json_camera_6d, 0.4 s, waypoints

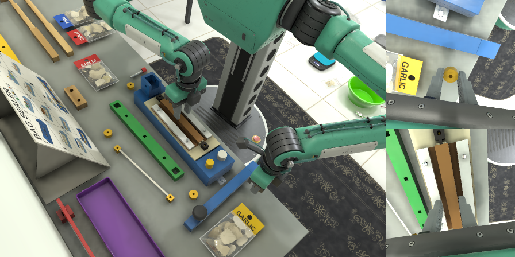R -32 -49 956, -13 59 80, 77 -45 46, 28. L 182 160 909, -12 57 81, 66 -56 50, 25. Base. Camera 854, 13 -58 -80
{"right": {"position": [-0.032, -0.049, 0.956], "rotation": [-0.625, -0.675, 0.392, 0.769, -0.446, 0.458], "gripper": 0.028}, "left": {"position": [0.182, 0.160, 0.909], "rotation": [-0.742, -0.595, 0.307, 0.659, -0.565, 0.497], "gripper": 0.025}, "base": [0.000, 0.000, 0.000]}

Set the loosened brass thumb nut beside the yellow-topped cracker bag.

{"right": {"position": [-0.032, -0.049, 0.956], "rotation": [-0.626, -0.674, 0.392, 0.768, -0.448, 0.457], "gripper": 0.028}, "left": {"position": [0.180, 0.183, 0.936], "rotation": [-0.741, -0.597, 0.308, 0.660, -0.562, 0.498], "gripper": 0.000}, "base": [0.000, 0.000, 0.000]}
